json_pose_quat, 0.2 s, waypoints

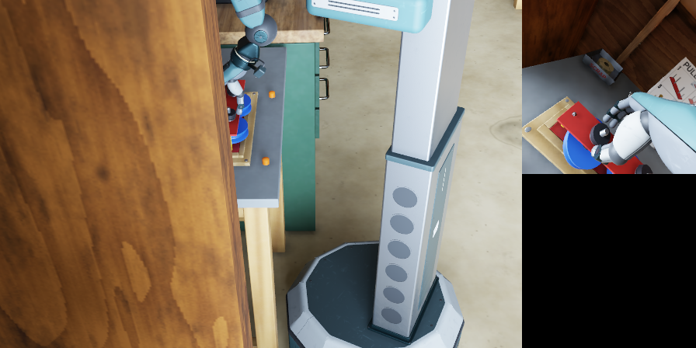R 368 175 950, -6 -3 -100, 89 46 -7, 44, tips 15 17 124, 24 76 126, 6 76 125. Base. Camera -408 1299 1847, 40 -66 -63, -87 -48 -6
{"arm": {"position": [0.368, 0.175, 0.950], "rotation": [0.017, -0.521, -0.853, 0.029], "gripper": 0.044, "thumb": [0.015, 0.017, 0.124], "index": [0.024, 0.076, 0.126], "middle": [0.006, 0.076, 0.125]}, "base": [0.000, 0.000, 0.000]}

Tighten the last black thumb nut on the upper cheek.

{"arm": {"position": [0.363, 0.180, 0.950], "rotation": [0.019, -0.517, -0.855, 0.029]}}
